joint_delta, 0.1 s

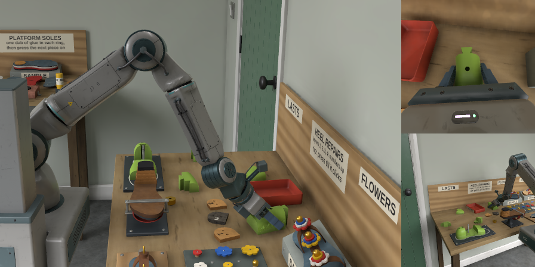R joints 80 47 -16 109 129 32 39, 90 -633 20, 25 -67 -70, -93 -36 1, 58. Torso joints 485. Base. Camera -1253 -422 709, 95 -1 -32, -1 -100 2

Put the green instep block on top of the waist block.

R500501500500500500500487 B500500500
